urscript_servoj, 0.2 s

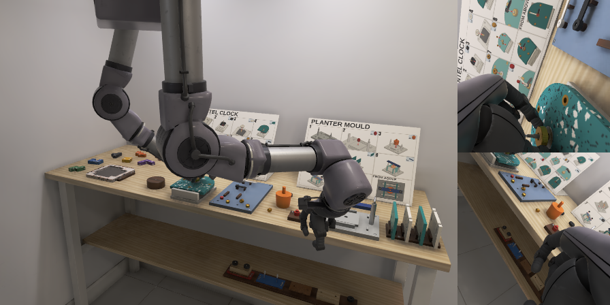R joints -5 -1 91 36 -77 -78, 358 -156 85, -1 2 -100, 30 95 2, 20, tips 15 22 108, 23 71 110, 5 43 74, -11 40 66, -27 38 59. L joints -23 0 74 -71 -59 74, 221 404 61, -29 53 -80, -76 -63 -14, 10, tips 15 -29 124, 22 -63 125, 5 -45 63, -12 -43 56, -28 -41 51. Torso joints 790. Base. Camera -83 -730 511, 34 89 -28, 94 -35 2
servoj([-0.0876, -0.0234, 1.5891, 0.6282, -1.3434, -1.3638]) # right
rq_move(201) # right
set_thumb([0.015, 0.022, 0.108]) # right
set_index([0.023, 0.071, 0.110]) # right
set_middle([0.005, 0.043, 0.074]) # right
set_ring([-0.011, 0.040, 0.066]) # right
set_little([-0.027, 0.038, 0.059]) # right
servoj([-0.4036, -0.0017, 1.2885, -1.2317, -1.0215, 1.2948]) # left
rq_move(228) # left
set_thumb([0.015, -0.029, 0.124]) # left
set_index([0.022, -0.063, 0.125]) # left
set_middle([0.005, -0.045, 0.063]) # left
set_ring([-0.012, -0.043, 0.056]) # left
set_little([-0.028, -0.041, 0.051]) # left
set_torso([0.790])
set_base([0.000, 0.000, 0.0000])

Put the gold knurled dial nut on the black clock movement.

set_middle([0.005, 0.044, 0.073]) # right
servoj([-0.3929, -0.0056, 1.2776, -1.2244, -1.0320, 1.2704]) # left
rq_move(255) # left
set_thumb([0.017, -0.038, 0.122]) # left
set_index([0.021, -0.055, 0.124]) # left
set_base([0.000, 0.000, 0.0003])
